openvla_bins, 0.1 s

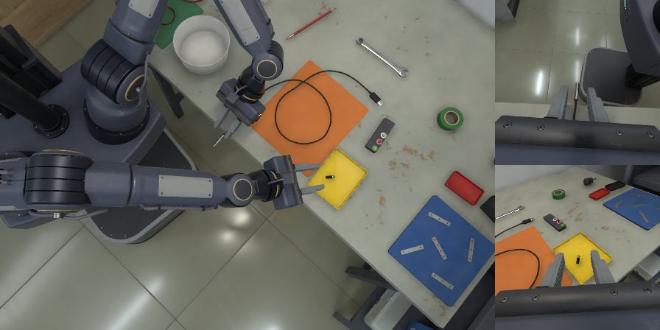R 158 29 867, 84 -10 54, 24 95 -20, 40. L -61 -93 947, -47 60 65, -71 -69 13, 28. Camera 1760, 2 -20 -98

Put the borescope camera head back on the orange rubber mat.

128 128 128 128 128 128 92 128 128 128 128 128 128 65
